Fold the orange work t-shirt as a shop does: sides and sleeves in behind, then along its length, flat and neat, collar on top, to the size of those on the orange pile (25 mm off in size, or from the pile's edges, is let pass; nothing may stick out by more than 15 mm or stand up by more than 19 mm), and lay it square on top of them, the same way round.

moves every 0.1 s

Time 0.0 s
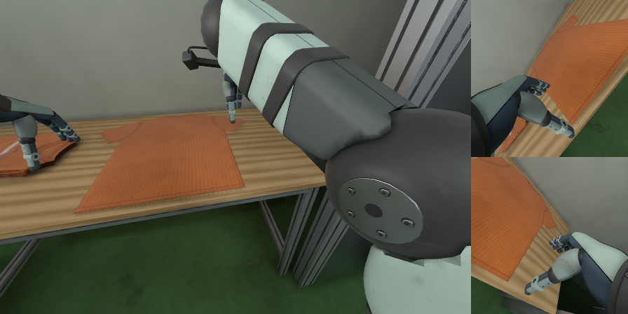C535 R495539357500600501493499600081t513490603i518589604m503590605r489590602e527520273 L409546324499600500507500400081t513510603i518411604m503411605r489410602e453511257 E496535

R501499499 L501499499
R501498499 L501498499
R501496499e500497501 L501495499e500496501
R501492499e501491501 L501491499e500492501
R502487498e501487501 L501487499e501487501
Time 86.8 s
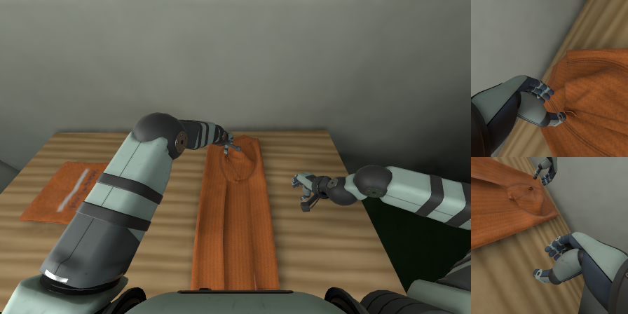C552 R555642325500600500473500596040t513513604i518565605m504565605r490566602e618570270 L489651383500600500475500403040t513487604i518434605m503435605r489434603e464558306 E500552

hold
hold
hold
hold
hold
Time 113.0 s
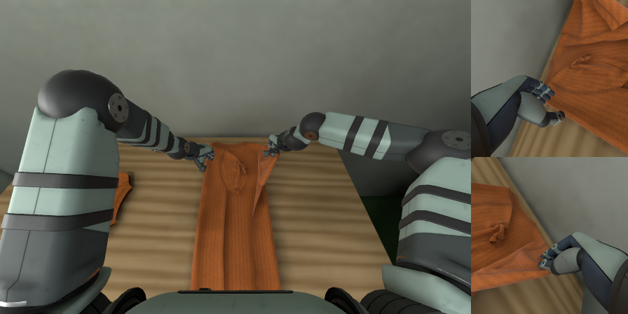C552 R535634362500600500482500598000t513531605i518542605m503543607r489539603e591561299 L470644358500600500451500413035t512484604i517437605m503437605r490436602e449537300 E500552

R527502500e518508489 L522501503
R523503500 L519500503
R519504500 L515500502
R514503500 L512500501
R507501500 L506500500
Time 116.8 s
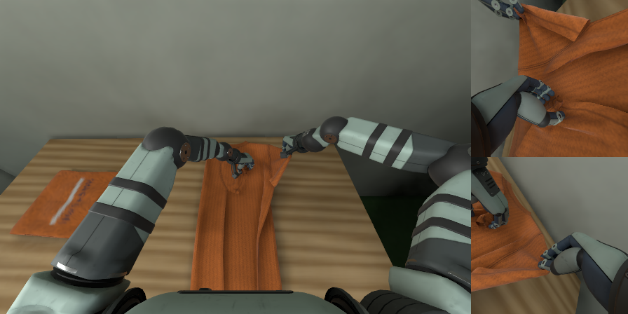C552 R548636363500600500482500598000t513531605i518542606m503543607r489539603e599564294 L508666364500600500416500446035t512484604i517437605m503437605r490436602e463569308 E500552

L500504499
L499501499
hold
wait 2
Lt500498500i500503500m500502500r500503500
Lt500496500i500505500m500504500r500505500
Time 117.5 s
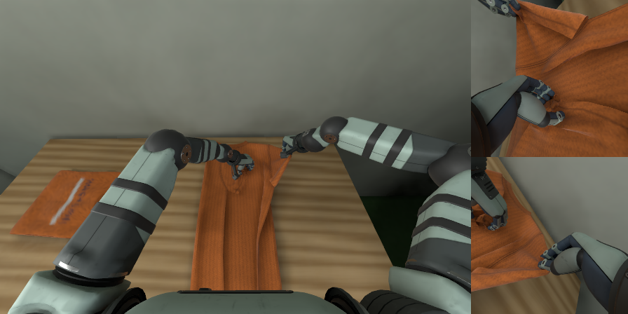C552 R548636363500600500482500598000t513531605i518542606m503543607r489539603e599564294 L508668363500600500416500446034t512484604i517437605m503437605r490437602e463570308 E500552

Li500505500
Lt500496500i500505500m500504500r500505500
Lt500497500i500505500m500504500r500505500
Lt500497500i500505500m500504500r500505500
Lt500497500i500505500m500504500r500505500
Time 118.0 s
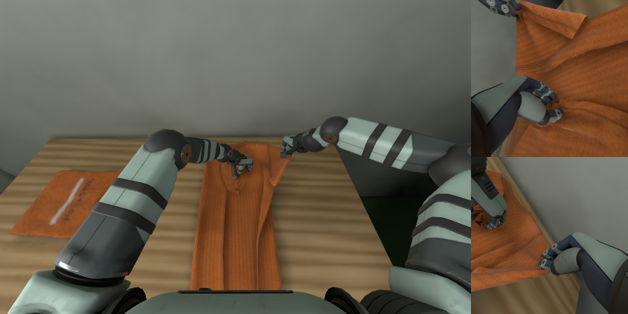C552 R548636363500600500482500598000t513531605i518542606m503543607r489539603e599564294 L508668364500600500416500446022t512479604i517446605m503443605r490445602e463570308 E500552

Lt500497500i500505500m500504500r500505500
Lt500496500i500505500m500504500r500505500
Li500506500m500504501r500505500
Lt500496501i500506500m500504501r500505500
Lt500496500i500506500m500505500r500505500
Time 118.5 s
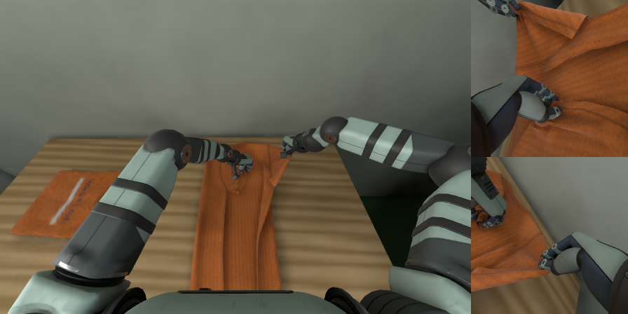C552 R548636363500600500482500598000t513531605i518542606m503543607r489539603e599564294 L508668364500600500416500446010t513474604i517454606m503449606r490453602e463570308 E500552

Lt500495500i500506499m500506499r500505500
Lt500494499i500507498m500506499r500505500
Lt500495500m500505500r500505500
Lt500494500m500505500r500504500
Lt500499500m500506500
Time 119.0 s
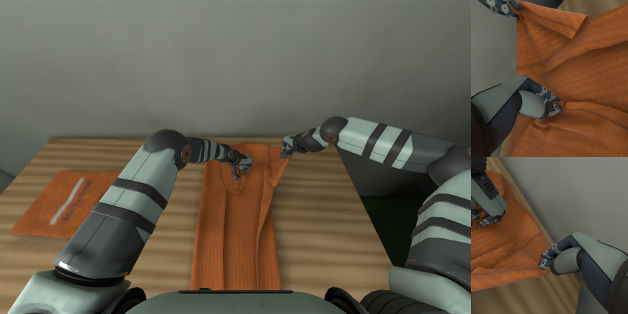C552 R548636363500600500482500598000t513531605i518542606m503543607r489539603e599564294 L508668364500600500416500446002t513471605i518458606m503456606r490460603e463570308 E500552

Lt501491497m501503498
Lt503475490i498514494m501508496
Lt505462479i497522488m502511493
Lt506457473i496525485m502513492
hold
